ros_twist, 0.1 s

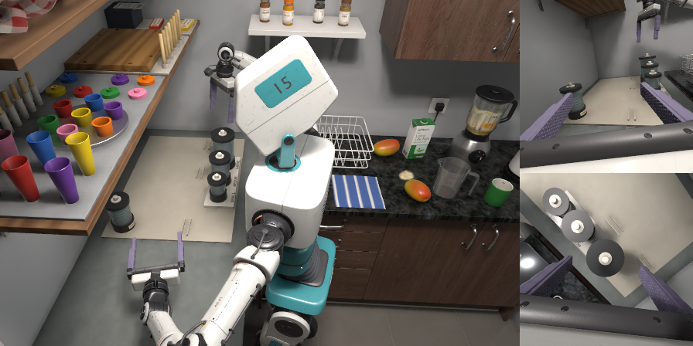R 444 -446 300, 9 10 -99, 81 -58 1, 128. L 422 172 187, 47 -88 0, -88 -47 0, 128. Base. Camera -104 815 1105, 22 -74 -64, -96 -29 1

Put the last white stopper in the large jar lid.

finished: true
